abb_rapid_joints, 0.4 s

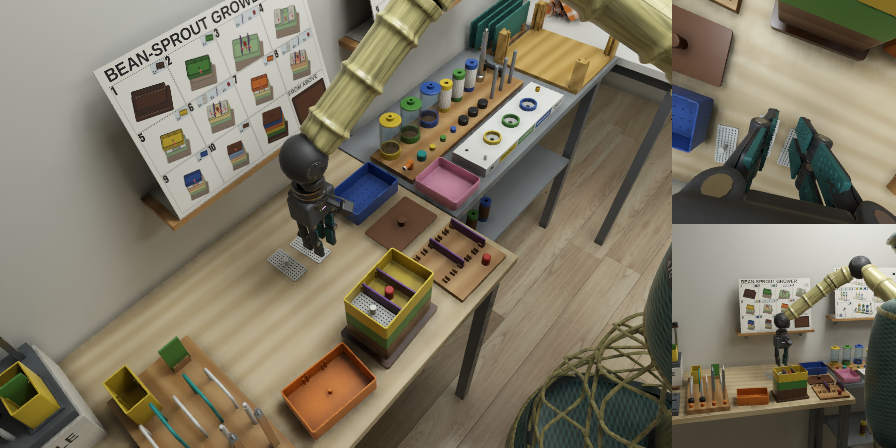R joints 121 15 36 92 -52 -51 72, 796 -65 909, -1 0 -100, 41 91 0, 26. Torso joints 641. Base. Camera 519 550 1767, 23 -59 -77, -96 -26 -8
MoveAbsJ [121.1,15.0,36.3,92.3,-51.6,-51.2,72.3], vmax, fine, tool0;
g_MoveTo 25.5;
Set_torso [640.5];
Set_base [0.0,0.0,0.0];

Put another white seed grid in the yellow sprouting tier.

MoveAbsJ [115.5,16.9,35.6,85.3,-53.1,-51.4,66.8], vmax, fine, tool0;
Set_base [0.1,0.0,0.0];
